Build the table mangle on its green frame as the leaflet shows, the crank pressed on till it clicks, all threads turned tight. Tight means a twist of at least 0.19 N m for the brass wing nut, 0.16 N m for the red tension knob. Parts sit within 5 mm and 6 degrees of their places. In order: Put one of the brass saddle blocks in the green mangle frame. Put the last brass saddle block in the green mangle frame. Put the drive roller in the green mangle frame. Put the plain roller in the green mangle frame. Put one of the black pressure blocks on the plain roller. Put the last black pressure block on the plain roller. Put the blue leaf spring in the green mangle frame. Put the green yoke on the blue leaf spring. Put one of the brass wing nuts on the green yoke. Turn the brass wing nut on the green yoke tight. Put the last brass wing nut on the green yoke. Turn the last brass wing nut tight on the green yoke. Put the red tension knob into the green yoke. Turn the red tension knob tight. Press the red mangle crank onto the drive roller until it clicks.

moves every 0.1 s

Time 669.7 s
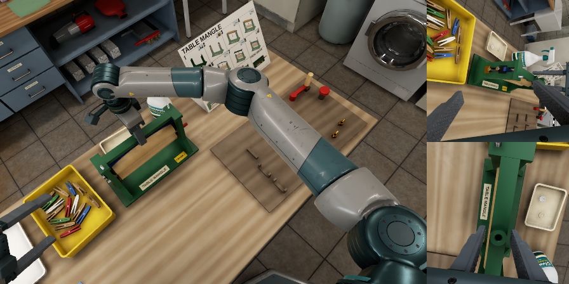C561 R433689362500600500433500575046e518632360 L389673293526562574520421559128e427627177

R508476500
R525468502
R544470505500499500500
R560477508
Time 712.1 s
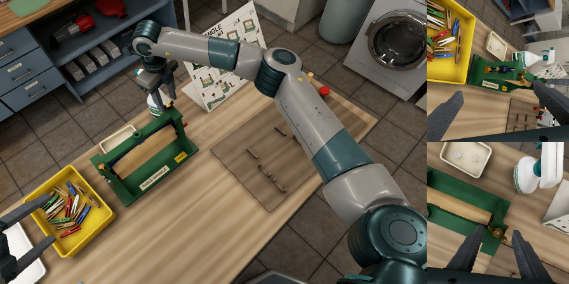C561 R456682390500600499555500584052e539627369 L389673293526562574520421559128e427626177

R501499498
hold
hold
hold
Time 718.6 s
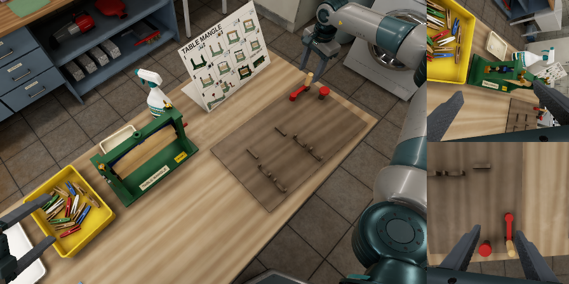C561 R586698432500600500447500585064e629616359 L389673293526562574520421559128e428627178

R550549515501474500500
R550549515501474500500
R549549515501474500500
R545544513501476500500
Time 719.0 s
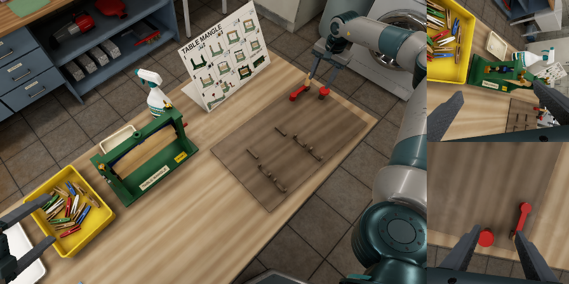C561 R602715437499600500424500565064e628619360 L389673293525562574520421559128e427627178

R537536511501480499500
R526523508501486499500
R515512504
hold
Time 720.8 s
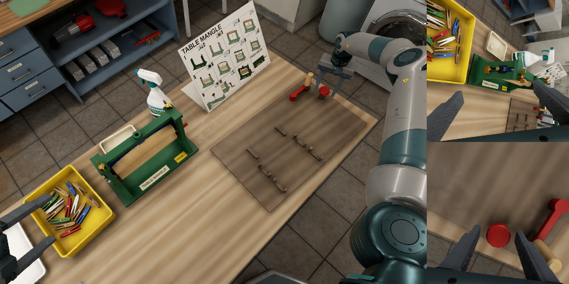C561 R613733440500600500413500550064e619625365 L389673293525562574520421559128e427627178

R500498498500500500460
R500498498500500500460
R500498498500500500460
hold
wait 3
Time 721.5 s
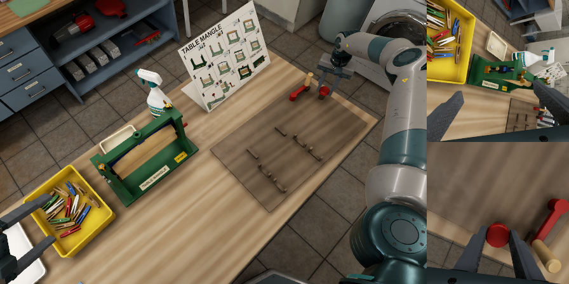C561 R613733440500600500413500550041e619625365 L389673293526562574520421559128e427627178

R501491498
R500482498e508499496
R499469497
R495461495500499501500
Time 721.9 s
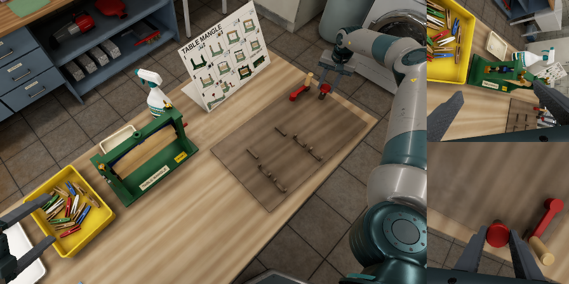C561 R612727440500600500413500550041e622624363 L389673293526562574520421559128e427627178

R482460489500496500500
R465465482500492501500
R450470476500490500500
R442473472500488500500
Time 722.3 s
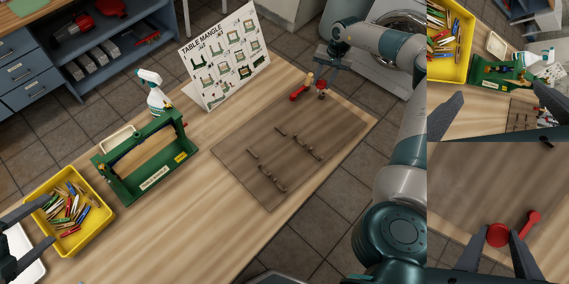C561 R601716435500600500409500542041e628619359 L389673293526562574520421558128e428627178

R438475471500488500500e501494499
R437475470500487501500e497497502
R437476470499487501500e493501504
R438475470499487501500
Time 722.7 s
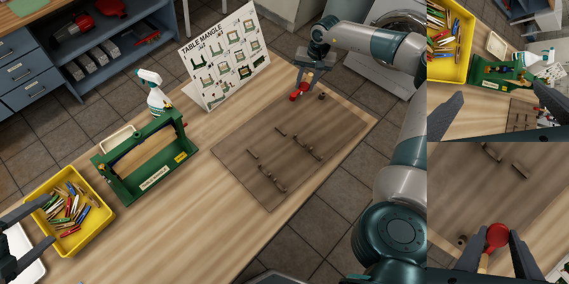C561 R580709426500600500404500529041e629617359 L389673293526562574520421559128e428627178

R437476470499487500500
R437476470500487500500
R437476470500487500500
R437476469500487500500
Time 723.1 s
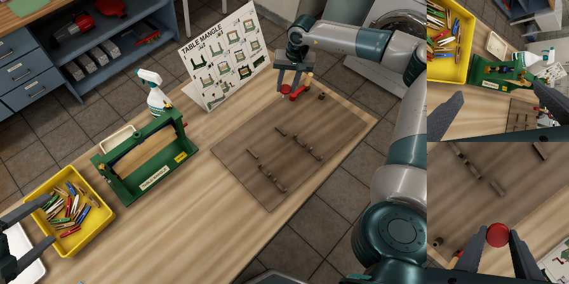C561 R560701417500600500401500515041e625618362 L389673293526562574520421559128e428627178

R437476469499487501500
R438476470499487501500
R438476470499487500500
R437475470500487500500
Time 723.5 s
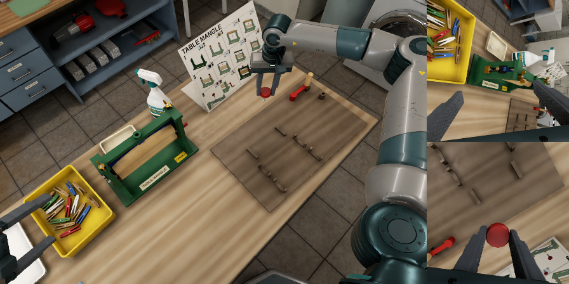C561 R539694408500600500400500500041e615619366 L389673293526562574520421559128e428627178

R437475470500487500500
R437475470500488500500
R438476470500488500500
R438476469500487500500
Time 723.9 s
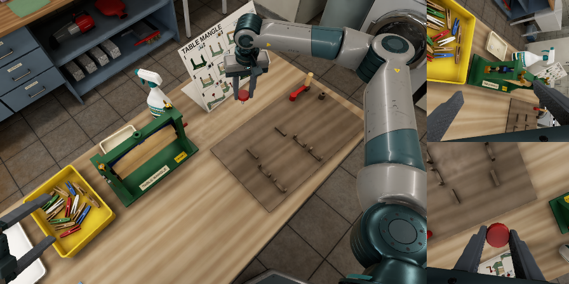C561 R518687399501600500401501486041e601621371 L389673293526562574520421559128e427627178

R438476469500487501500
R437476469500487501500e441501509 Le501501505
R437476470500487501500
R437476470500487500500
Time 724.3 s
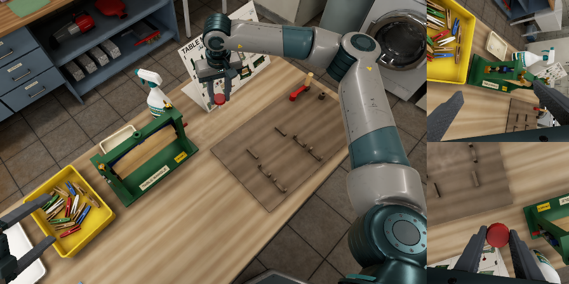C561 R497679390500600500404500471041e584622375 L389673293526562574520421559128e427627177

R437476470500487500500
R437478469500487500500
R437479469500487500500
R436481469500487500500
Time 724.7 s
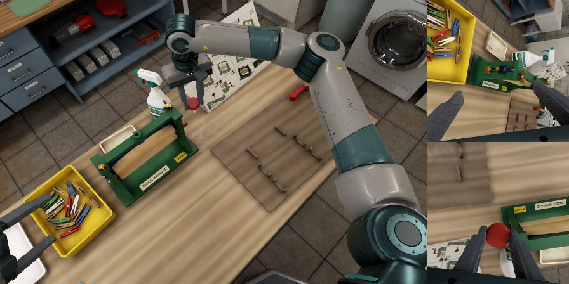C561 R476673381501600499409500458041e563621375 L389673293526562574520421559128e427626177

R436484469501487501500
R435488469501487501500
R435492468501487501500
R435495468500488500500e431493475
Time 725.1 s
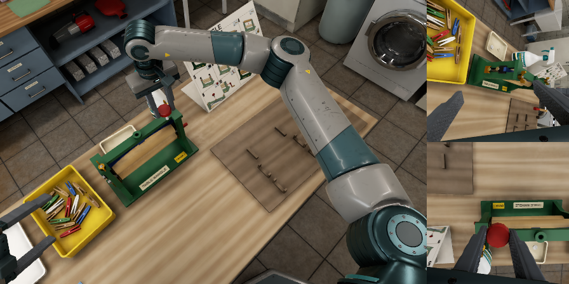C561 R455669372501600499417500445041e541619370 L389673293526562574520421559128e427626177

R435497468500488501500
R438499470501488501500
R451505476501490501500
R467510483501493501500
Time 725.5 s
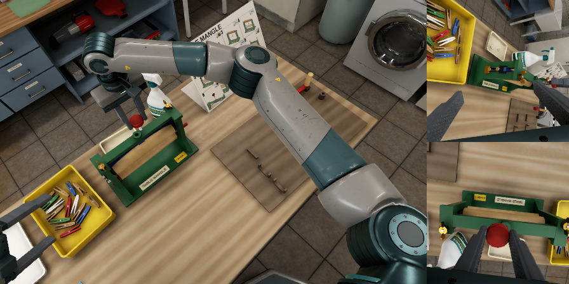C561 R436670363501600500424501435041e521617362 L388673293526562574520421559128e427626177

R484510491
hold
hold
hold
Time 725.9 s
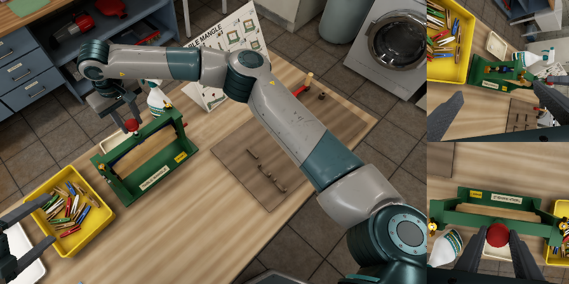C561 R433672362500600500425500433041e518618360 L389673293526562574520421559128e427626177

hold
R500499498
R500500498
R501503498
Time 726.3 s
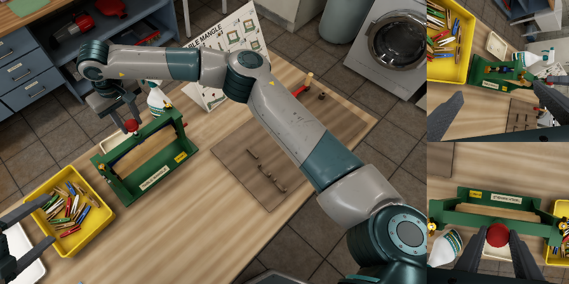C561 R433673362500600500425500433041e517618360 L388673293526562574520421558128e427626177

R501505498
R502507498
R501509498
R501512498
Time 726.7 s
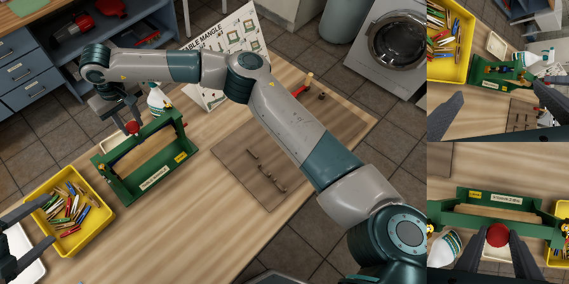C561 R433676362500600500426500433041e518620360 L389673293526562574520421559128e427626177

R501513499
R501513499
R501510499
hold
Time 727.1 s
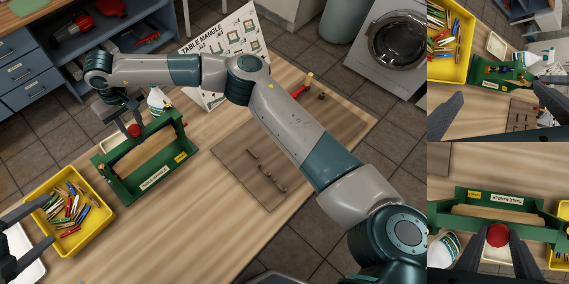C561 R433680362500600500425500433041e518622360 L389673293526562574520421559128e427626177

hold
hold
hold
R501500498500523500500
R501500498500546500500
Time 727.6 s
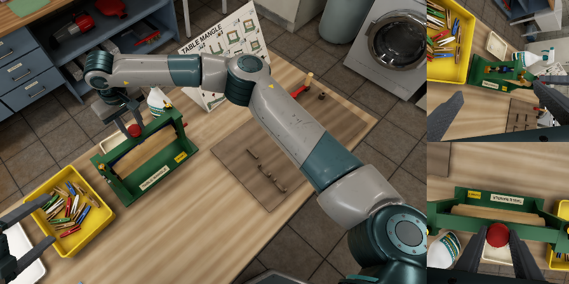C561 R433680362500600500423500436041e518622360 L389673293526562574520421558128e427626177

R500500498500565500500
R500500498500571500500
R500500498500573500500
R500500498500574500500
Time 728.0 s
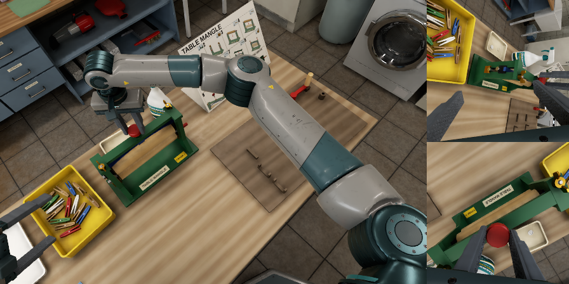C561 R433680362500600500400500505041e518623360 L389673293526562574520421559128e427626177

R500500498500575500500
R500500498500575500500
R500500498500574500500
R501500498500574500500
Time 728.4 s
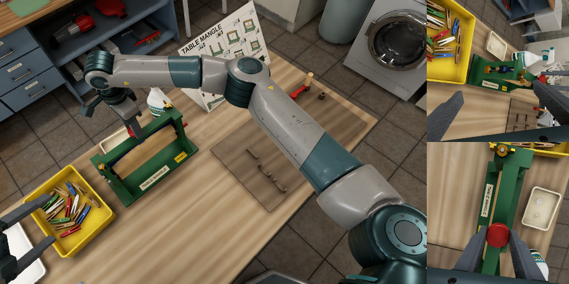C561 R433680362500600500437500577041e518624360 L389673293526562574520421559128e427626177

R501500498500574500500
R501500498500574500500
R501500498500574500500e494502497
R501500498500574500500
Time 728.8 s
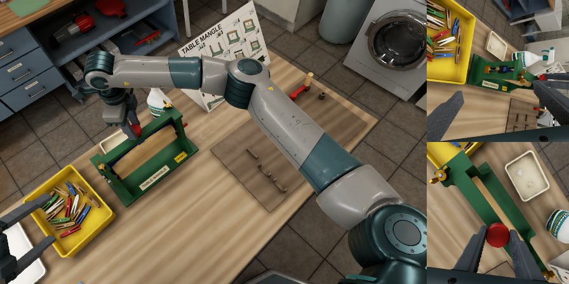C561 R433680362500600500514500599041e518625360 L389673293526562574520421559128e427626177

R501500498500575500500
R501500498500575500500
R501500498500575500500
R501500498500574500500
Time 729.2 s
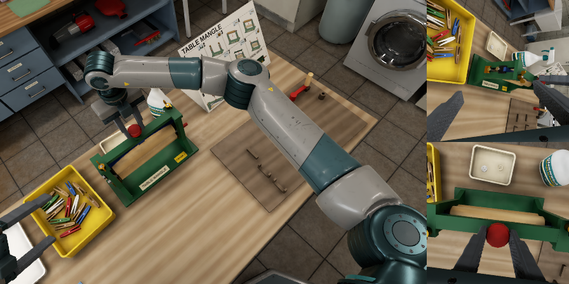C561 R433680362500600500582500557041e518625360 L389673293526562574520421559128e427626177

R501500498500574500500
R501500498500574500500
R501500498500574500500
R501500498500574500500e495501497
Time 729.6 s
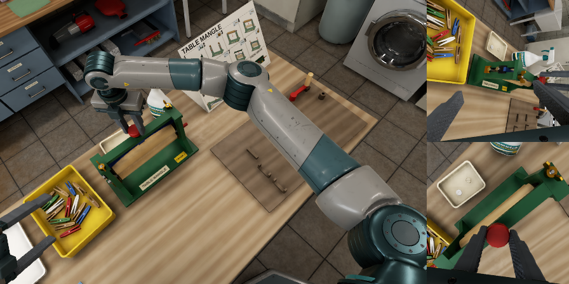C561 R433680362500600500598500478041e517626360 L389673293526562574520421559128e427626177

R501500498500574500500
R501500498500571500535
R501500498500552500500
hold
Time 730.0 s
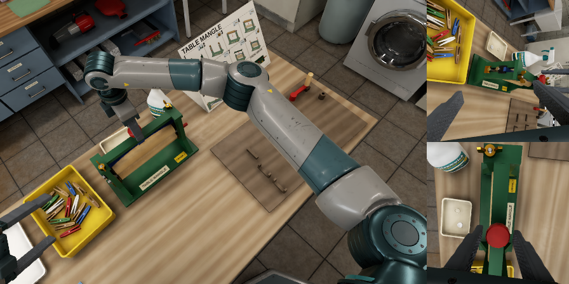C561 R433681362500600500554500416071e517627360 L389673293526562574520421559128e427626177

hold
R501498498500499500500
R501498498500479500500
R501499498500458500500
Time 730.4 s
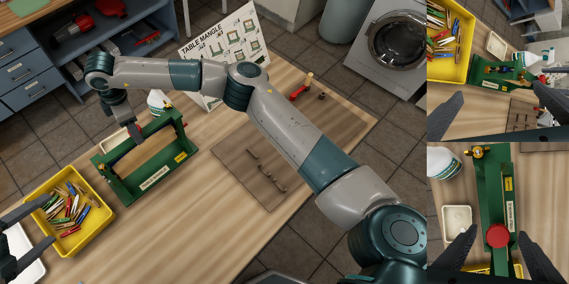C561 R433681362501600500551500414076e517627360 L389673293526562574520421559128e427626177

R501499498500441500500
R501499498500433500500
R501498498500431500500
R501498498500430500500
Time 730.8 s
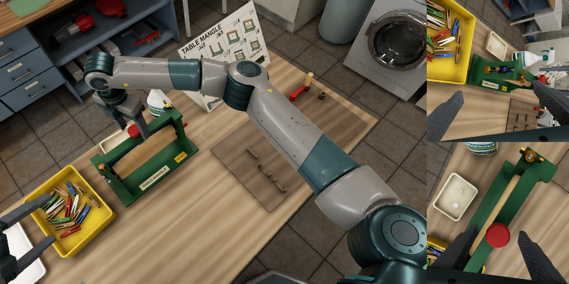C561 R433681362501600500594499466076e517626360 L389673293526562574520421559128e427626177

R501498499500431500500
R501498499500431501500
R501498499500431501500
R501499498500430500500
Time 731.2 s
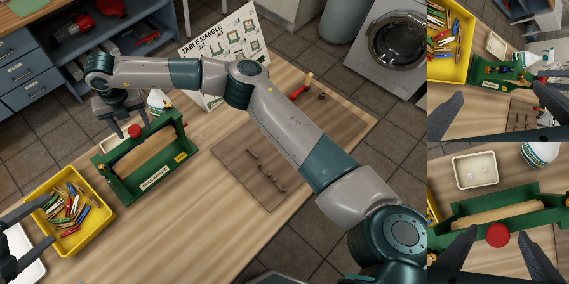C561 R433681362500600500591500542076e518625360 L389673293526562574520421559128e427626177

R501499498500430500500
R500499498500430500500
R500499498500431500500
R501498499500431500500
